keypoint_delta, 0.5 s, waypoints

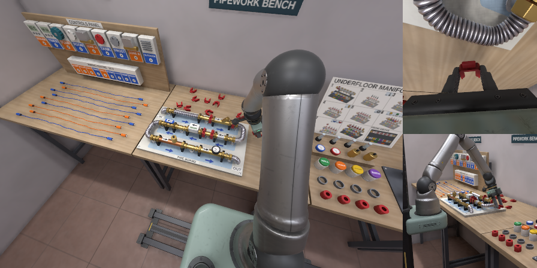R 298 643 484, 41 91 7, -11 -2 99, 39. Base. Camera 708, 0 81 59, 100 0 0

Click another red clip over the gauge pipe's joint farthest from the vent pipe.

R501440434339517519358511499
